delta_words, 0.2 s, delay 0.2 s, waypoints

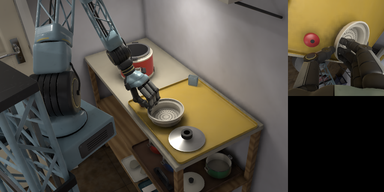R -51 893 1151, 43 87 -25, 75 -50 -44, 3, tips 0 -14 175, 30 17 178, 0 12 177, -30 18 178. Camera 949, -5 59 81, 100 8 0

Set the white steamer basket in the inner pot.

R left 4 up 27 away 11 tipaway 0 close 3t500529484i500480492m500487494r500482493
